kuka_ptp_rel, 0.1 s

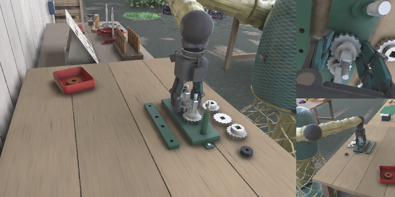R joints 106 -1 81 94 -74 -80 -13, 582 303 54, 0 0 -100, -96 -28 0, 55. Torso joints 521. Base. Camera 742 909 418, -6 -86 -50, -100 4 4

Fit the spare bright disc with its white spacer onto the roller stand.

PTP_REL {A1 -0.05, A2 -0.06, A3 -0.07, A4 -0.09, A5 -0.10, A6 0.11, A7 -0.04}
GRIP(69.2)
